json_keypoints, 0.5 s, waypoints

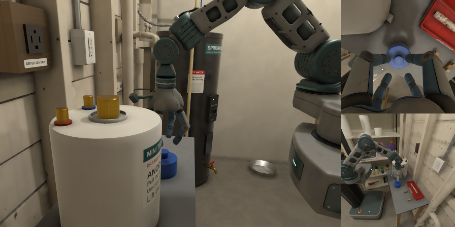R 522 -9 123, -1 0 -100, 5 -100 0, 56, tips 0 -37 157, 37 0 158, 0 38 158, -37 0 157. Camera 262 591 399, 36 -89 -29, -92 -38 4
{"arm": {"points": [522.9, -9.0, 242.9, 519.8, 28.6, 122.8, 524.0, -47.4, 123.1], "thumb": [0.0, -37.2, 157.0], "index": [37.4, 0.0, 157.9], "middle": [0.0, 37.9, 157.7], "ring": [-37.4, 0.0, 157.1]}}

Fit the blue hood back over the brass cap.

{"arm": {"points": [524.3, -8.4, 193.2, 522.3, 29.5, 73.2, 525.5, -46.9, 73.3], "thumb": [0.0, -37.2, 156.8], "index": [37.3, 0.0, 157.9], "middle": [0.0, 38.0, 157.7], "ring": [-36.9, 0.0, 157.2]}}
